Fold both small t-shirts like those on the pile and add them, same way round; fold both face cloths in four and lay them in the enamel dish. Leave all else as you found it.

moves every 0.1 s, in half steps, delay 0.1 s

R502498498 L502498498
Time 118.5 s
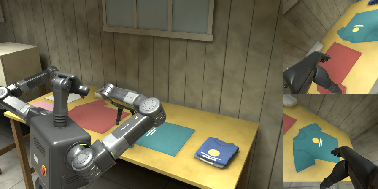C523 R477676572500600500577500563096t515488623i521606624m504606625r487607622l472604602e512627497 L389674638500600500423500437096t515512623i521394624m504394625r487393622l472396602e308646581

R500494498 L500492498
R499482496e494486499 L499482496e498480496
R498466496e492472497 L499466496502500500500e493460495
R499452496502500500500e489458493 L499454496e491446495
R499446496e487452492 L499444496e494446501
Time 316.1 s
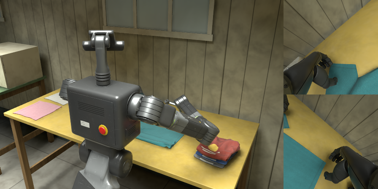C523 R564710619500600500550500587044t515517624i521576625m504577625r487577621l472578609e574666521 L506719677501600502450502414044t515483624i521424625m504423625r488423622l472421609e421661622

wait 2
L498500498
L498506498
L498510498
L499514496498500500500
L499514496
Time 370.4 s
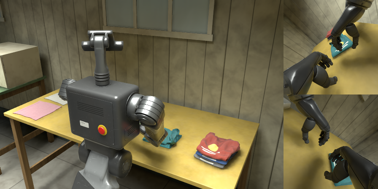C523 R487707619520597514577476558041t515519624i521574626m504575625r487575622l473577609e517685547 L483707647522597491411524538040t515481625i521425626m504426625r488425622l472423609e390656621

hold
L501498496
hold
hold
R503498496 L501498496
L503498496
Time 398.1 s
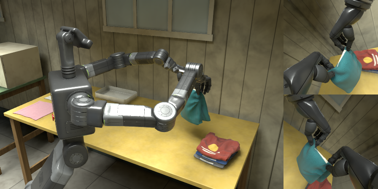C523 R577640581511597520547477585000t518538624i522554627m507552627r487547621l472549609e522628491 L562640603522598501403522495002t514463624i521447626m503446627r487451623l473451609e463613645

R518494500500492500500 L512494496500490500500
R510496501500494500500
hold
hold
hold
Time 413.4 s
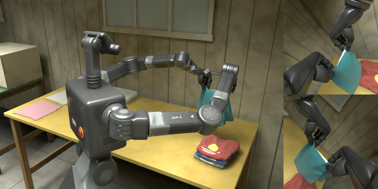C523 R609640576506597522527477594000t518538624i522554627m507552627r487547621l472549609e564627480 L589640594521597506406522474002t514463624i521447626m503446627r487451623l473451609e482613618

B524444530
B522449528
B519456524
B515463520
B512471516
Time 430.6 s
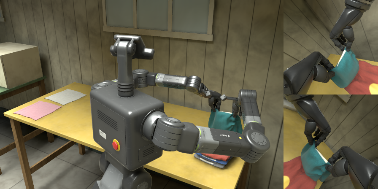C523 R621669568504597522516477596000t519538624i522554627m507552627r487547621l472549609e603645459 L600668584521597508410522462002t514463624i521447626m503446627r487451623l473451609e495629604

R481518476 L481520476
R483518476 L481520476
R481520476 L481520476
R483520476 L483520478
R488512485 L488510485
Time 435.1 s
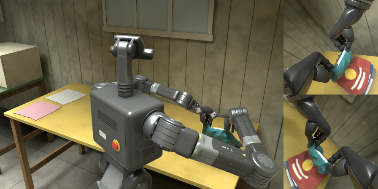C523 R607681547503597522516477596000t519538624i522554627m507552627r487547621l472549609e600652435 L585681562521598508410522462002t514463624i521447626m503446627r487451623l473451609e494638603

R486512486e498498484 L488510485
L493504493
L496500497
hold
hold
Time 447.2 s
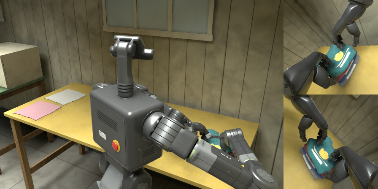C523 R601700535503597522515478596041t515519624i521575625m504575625r487575621l472577609e595657423 L576700554520598508410522462040t515481624i521425625m504426625r487425621l473423609e492649601

R495480493 L487480496
R497478492 L489478495
R497474490 L489476495e502484504
R497472490 L489474495
R495472491 L488472498
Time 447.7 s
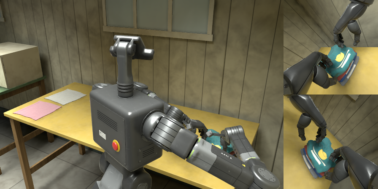C523 R601694533503597522515478596041t515519624i521575625m504575625r487575621l472577609e596654421 L574694553521598508410522462040t515481624i521425625m504426625r487425621l473423609e492646602

R495474491 L487474496
R495482495 L492482497
hold
L498496500
R498498500
hold
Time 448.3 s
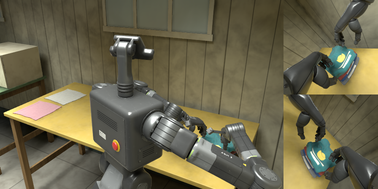C523 R600691532503597522515478596041t515519624i521575625m504575625r487575621l472577609e596652420 L572691552520598508410522462040t515481624i521425625m504426625r487425621l473423609e492644603

R502496500500502500500
R510496501500504502500
R518496502499506504500
R523498503499506506500
R525498505499508508500
R529498504499510508500
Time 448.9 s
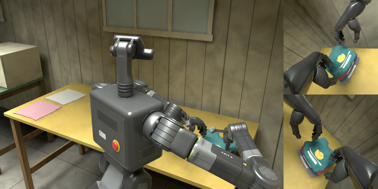C523 R605691532501598522520479596041t515519624i521575625m504575625r487575621l472577609e596652421 L572691552520598508410522462040t515481624i521425625m504426625r487425621l473423609e492644603

R531496504499510508500e505492509
R531496506499510508500
R533496508499510510500
R533498508498512512500
R537496509500514512500
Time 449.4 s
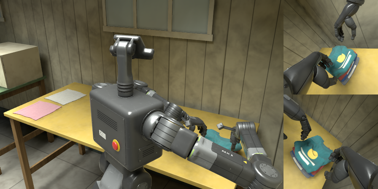C523 R613691534494598521530482594041t515519624i521575625m504575625r487575621l472577609e598651424 L572691552520598508410522462040t515481624i521425625m504426625r487425621l473423609e492644603

R536496512499514510500
R536498512499514510500
R536498514500514512500
R536500516500514514500
R537502517500516512500
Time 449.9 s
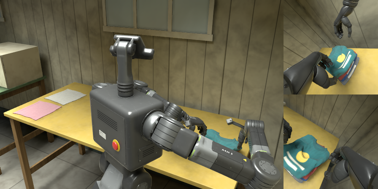C523 R623691537485597521544487589041t515519624i521575625m504575625r487575621l472577609e599652430 L572691552520598508410522462040t515481624i521425625m504426625r487425621l473423609e492644603

R528504515501512510500
R513502506501506504500
hold
R498496498
hold
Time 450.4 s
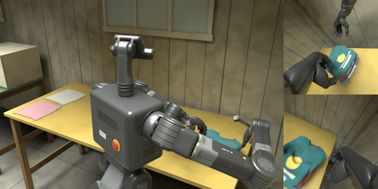C523 R628692539481596523550490586041t515519624i521575625m504575625r487575621l472577609e599653433 L572691552520598508410522462040t515481624i521425625m504426625r487425621l473423609e492644603

R500498502500502500500
R513502508501506506500
R526508517501512510500
R533512520502514512500
R531512520502514512500
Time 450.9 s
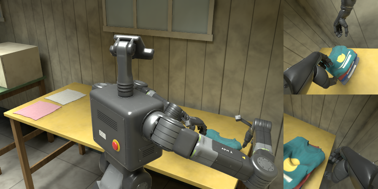C523 R631693541478594524555492583041t515519624i521575625m504575625r487575621l472577609e600654437 L572691552520598508410522462040t515481624i521425625m504426625r487425621l473423609e492644603

R527512519501514510500
R522514517501512510500
R518516516501510508500
R516516514499510508500
R512518515499508506500
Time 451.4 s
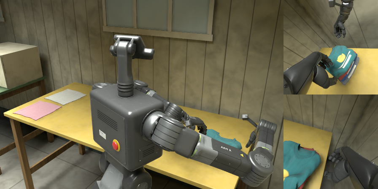C523 R638698545472592528564497577041t515519624i521575625m504575625r487575621l472577609e600656445 L572691552520598508410522462040t515481624i521425625m504426625r487425621l473423609e492644603

R510522513501506504500
R507522511501506504500
R505520509
R503510506
hold
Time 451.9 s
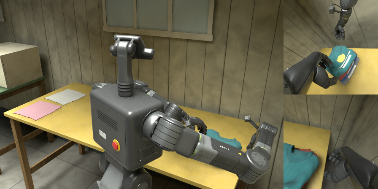C523 R641703548469591529568500573041t515519624i521575625m504575625r487575621l472577609e599658450 L572691552520598508410522462040t515481624i521425625m504426625r487425621l473423609e492644603

hold
R496498501
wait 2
R494502501
R492508503
R488512504
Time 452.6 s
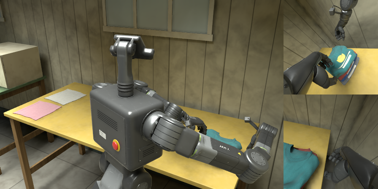C523 R640704549469591529568500573041t515519624i521575625m504575625r487575621l472577609e599658450 L572691552520598508410522462040t515481624i521425625m504426625r487425621l473423609e492644603

R486512504
R484512504
R485512506e500502502
R483512508
R481508508
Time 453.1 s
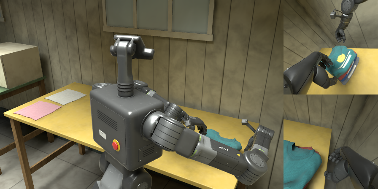C523 R637708550469591529568500573041t515519624i521575625m504575625r487575621l472577609e598659450 L572691552520598508410522462040t515481624i521425625m504426625r487425621l473423609e492644603

R477504509
R477502509
R477500511
R475500511500498500500
R477498511
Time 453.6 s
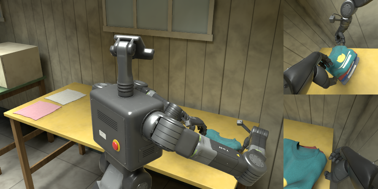C523 R632710552469591529568500573041t515519624i521575625m504575625r487575621l472577609e597661450 L572691552520598508410522462040t515481624i521425625m504426625r487425621l473423609e492644603

R477496511500496500500
R479496511
R481496508500496500500
R483496508
R485496508500498500500
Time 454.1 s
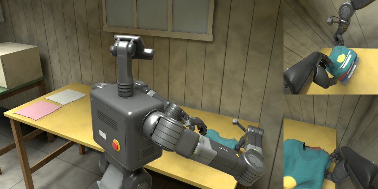C523 R628709555468591528566500575041t515519624i521575625m504575625r487575621l472577609e597661451 L572691552520598508410522462040t515481624i521425625m504426625r487425621l473423609e492644603

R487496508500498500500
R489496505500496500500
R498496500
R509496493
R519494488
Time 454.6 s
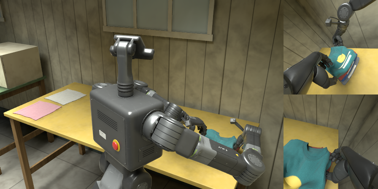C523 R626709556468591527564500577040t515519624i521575625m504575625r487575621l472577609e597661451 L572691552520598508410522462040t515481624i521425625m504426625r487425621l473423609e492644603

R522492485
R524490485
R524490485
R520486485
R516482484498500498500
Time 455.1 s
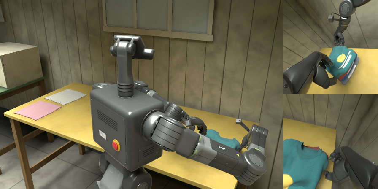C523 R632708552468591527564500577040t515519624i521575625m504575625r487575621l472577609e598660450 L572691552520598508410522462040t515481624i521425625m504426625r487425621l473423609e492644603

R512478484
R508478485
R506478487500500498500
R505480489
R501486494
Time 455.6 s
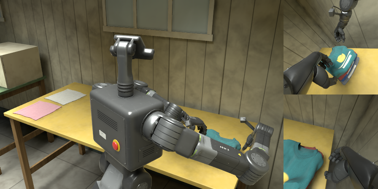C523 R636703549469591527564500577040t515519624i521575625m504575625r487575621l472577609e599658447 L572691552520598508410522462040t515481624i521425625m504426625r487425621l473423609e492644603

hold
hold
hold
R499502504t500505500i500496500m500495500r500495500l500494500
R501508506t500510500i500490500m500489500r500489500
R501512508t500504500i500495500m500495500r500495500
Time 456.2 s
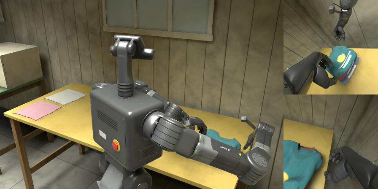C523 R636703548469591527564500577036t515522624i521572625m504572625r487572621l472573609e599658448 L572691552520598508410522462040t515481624i521425625m504426625r487425621l473423609e492644603

R501512508t501510498i500496499m500498499r500496500l500496500
R499514510t500499500i500499500m500498500r500498500l500498500
R500514512500500502500t500501501i500497501m500496501r500497500l500496500
R500514512t500500502i500498501m500496501
R498512512t500503501i500497500m500498500r500499500
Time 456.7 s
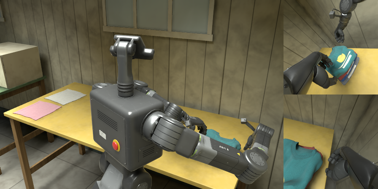C523 R637707551468591527564500577023t515528624i521566626m504565626r487565621l472568609e598659452 L572691552520598508410522462040t515481624i521425625m504426625r487425621l473423609e492644603

R495512511t501515496i500492498m500495498e499500510
R495510509t500501500i500499500m500500499
R493506507m500501500
R487504508i500503501
R481504508
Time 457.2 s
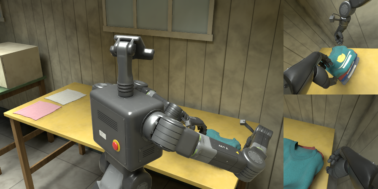C523 R636710553468591527564500577016t515532624i521563625m504563625r487564621l472566609e598660454 L572691552520598508410522462040t515481624i521425625m504426625r487425621l473423609e492644603

R477502511t500499500
R475500513
R475500513
R477500513
R479502511
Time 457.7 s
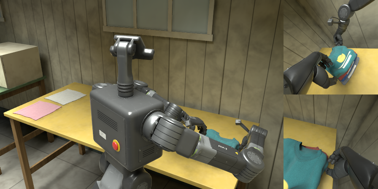C523 R631711556468591527564500577018t515530625i521563626m504563625r487564621l472566609e597661454 L572691552520598508410522462040t515481624i521425625m504426625r487425621l473423609e492644603

R479502509
R481502508
R483502508
R485502508
R487502506
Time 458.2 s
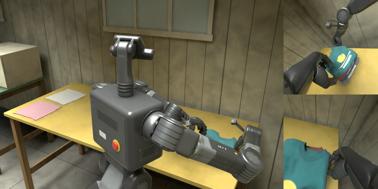C523 R627712559468591527564500577018t515530625i521563626m504563625r487564621l472566609e596662455 L572691552520598508410522462040t515481624i521425625m504426625r487425621l473423609e492644603

R488500504
R498500498
R509498493
R519498488
R522498485
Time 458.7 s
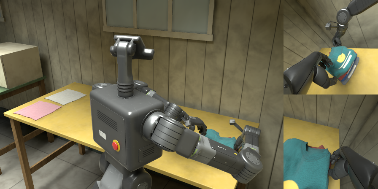C523 R627713559468591527564500577018t515530625i521563626m504563625r487564621l472566609e596662455 L572691552520598508410522462040t515481624i521425625m504426625r487425621l473423609e492644603

R524498485
R524496485
R522492485
R520490485
R516484484
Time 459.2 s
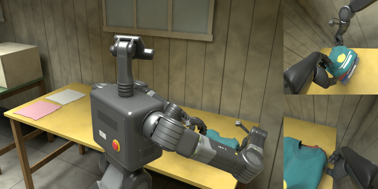C523 R633712555468591527564500577018t515530625i521563626m504563625r487564621l472566609e597661454 L572691552520598508410522462040t515481624i521425625m504426625r487425621l473423609e492644603

R512478484
R508472485500500498500
R506470485
R502472486
R501476490
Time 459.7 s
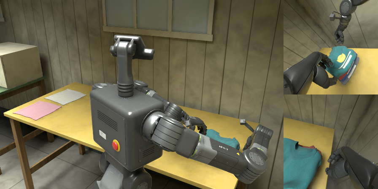C523 R637707551468591526564500577018t515530625i521563626m504563625r487564621l472566609e598659451 L572691552520598508410522462040t515481624i521425625m504426625r487425621l473423609e492644603

Re505488493
R498492498
R496498501498500498500
hold
hold
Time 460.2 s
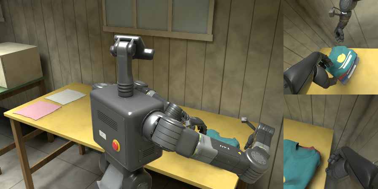C523 R637705550469591526564500577018t515530625i521563626m504563625r487564621l472566609e599657449 L572691552520598508410522462040t515481624i521425625m504426625r487425621l473423609e492644603

hold
R496484497t500495500i500505500m500505500r500505500l500505500 L492498501t500501500i500499500m500499500r500499500l500499500
R493470495500502498500t500489500i500511500m500511500r500511500l500510500 L488498504500498500500
R491460493497502494500t500489500i500511500m500511500r500511500l500510500 L485498506500496502500
R487460492497502494500 L483496506500496502500
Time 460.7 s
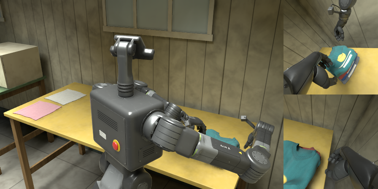C523 R636700549471592525565499576036t515521625i521573626m504573625r487573622l472575609e600655447 L571691553520598508410522461042t515481624i521425625m504425625r487424621l473422609e492645603

R485462490497500494500 L481496507500496502500
R482466488497502494500 L481498507498496502500
R478470487495502493500 L479498507498494502500
R476476485495502493500 L477498509498494502500
R470480484495502493500 L475498509498494502500
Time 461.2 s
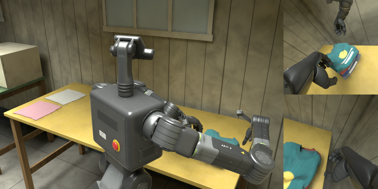C523 R633693546476594523566498575042t515519625i521575626m504575625r487576622l472577609e601653443 L567691554518598508412520458042t515482624i521425625m504425625r487424621l473422609e490645604

R462482485495504491500 L475498509498494502500e489492507
R452482484495504491500 L475498509498494502500
R445482481493506491500 L475496509500494502500
R439486480493506491500 L473496510499494504500
R435488482493506489500 L471496510499494504500
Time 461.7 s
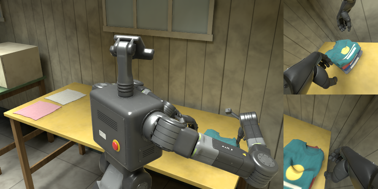C523 R621689541486597519569496572042t515519625i521575626m504575625r487576622l472577609e601651436 L560690557515599508414517452042t515482624i521425625m504425625r487424621l473422609e486644606

R433492482493504489500 L471498512498494502500
R433492482493504491500 L471498512498494502500
R433494482493504493500 L471498512499494504500
R435496482493506493500e501500504 L473498510499494504500
R437498484493506493500 L473498510498494502500
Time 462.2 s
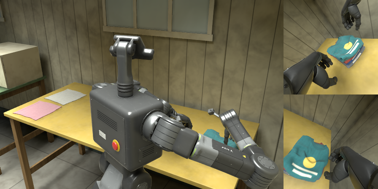C523 R605688536495599514572494569042t515518625i521575626m504575625r487576622l472577609e600652434 L553690560512599507416514448042t515482624i521425625m504425625r487424621l473422609e481644608

R438496486493504495500 L473498510498492502500
R438498486493504495500 L473498510498492502500
R440500488495504495500 L473496510498494502500
R440500488495502495500 L473496510498494502500
R442500487495502495500 L475498507498494502500
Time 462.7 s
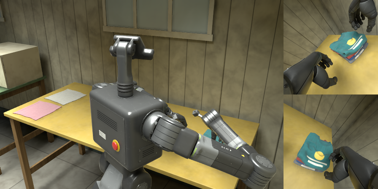C523 R590688532501600510574493566042t515518625i521575626m504575625r487576622l472577609e600654438 L547690562509599506419511442042t515482624i521425625m504425625r487424621l473422609e476644610

R444502489496502497500 L477498509499494504500e487492506
R448502491496504497500 L479498509e487490506
R451502492496504497500 L481496507498496502500
R453502492 L481498507498494502500
R455502492498502498500e496510531 L481498507
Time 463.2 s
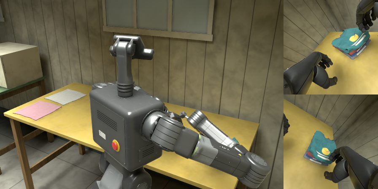C523 R577688530504600507576493565042t515518625i521575626m504575625r487576622l472577609e598659446 L541690564507600505422508438042t515482624i521425625m504425625r487424621l473422609e473643611

R459504493496502499500 L482498504500496502500
R463502495 L484498504
R469502496498500498500 L488498504498496500500
R479502497 L492498503498498500500
hold
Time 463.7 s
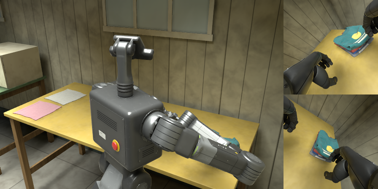C523 R569689529505600505577493564042t515518625i521575626m504575625r487576622l472577609e597661451 L538690565506600504423507436042t515482624i521425625m504425625r487424621l473422609e470643612

hold
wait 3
R502498500 L500500498
R502500498
hold
L500498498
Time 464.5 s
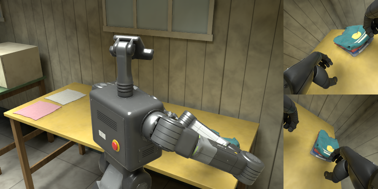C523 R569690529505600504577493564042t515518625i521575626m504575625r487576622l472577609e597661452 L538690565506600504423507436042t515482624i521425625m504425625r487424621l473422609e470643612

hold
hold
B500501500
B499504501
B498508502
B497512502
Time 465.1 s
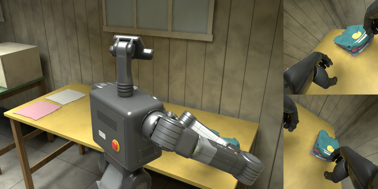C523 R568690529505600505576493564042t515518625i521575626m504575625r487576622l472577609e596661453 L537690566505600504423507436042t515482624i521425625m504425625r487424621l473422609e468643613

B496516503
B495520504
B493524505
B492527505
B492531506
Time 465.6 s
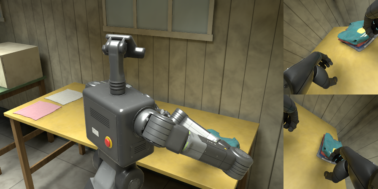C523 R557690538505600505575493565042t515518625i521575626m504575625r487576622l472577609e587661461 L526690574505600504424507435042t515482624i521425625m504425625r487424621l473422609e457643619

B491535507
B490539508
B489542509
B488545509
B487548510
